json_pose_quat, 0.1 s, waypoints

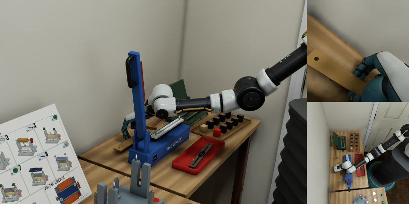R 606 -402 25, -1 0 -100, 82 -58 -1, 29, tips 15 26 124, 24 70 125, 6 70 125, -10 40 63, -21 39 57. Base. Camera 715 1134 748, -11 -93 -34, -99 9 7
{"arm": {"position": [0.606, -0.402, 0.025], "rotation": [0.001, -0.887, -0.461, 0.003], "gripper": 0.029, "thumb": [0.015, 0.026, 0.124], "index": [0.024, 0.070, 0.125], "middle": [0.006, 0.070, 0.125], "ring": [-0.010, 0.040, 0.063], "little": [-0.021, 0.039, 0.057]}, "base": [0.000, 0.000, 0.000]}

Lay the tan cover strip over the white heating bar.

{"arm": {"position": [0.599, -0.401, 0.103], "rotation": [0.001, -0.885, -0.465, 0.003], "gripper": 0.015, "thumb": [0.017, 0.045, 0.118], "index": [0.023, 0.058, 0.123], "middle": [0.006, 0.059, 0.122], "ring": [-0.009, 0.041, 0.057], "little": [-0.021, 0.041, 0.052]}}
